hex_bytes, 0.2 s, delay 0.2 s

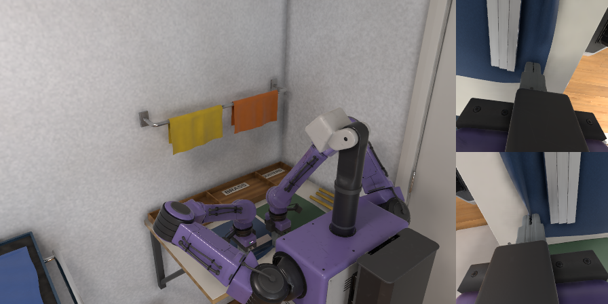R 157 987 1169, 0 100 0, -57 0 82, 3. L 25 978 1078, 0 100 1, 57 1 -82, 0. Base. Camera 1001, -1 45 89, 100 3 0

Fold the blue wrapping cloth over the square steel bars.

800800800800800800F348048357D18008008008CC800800800
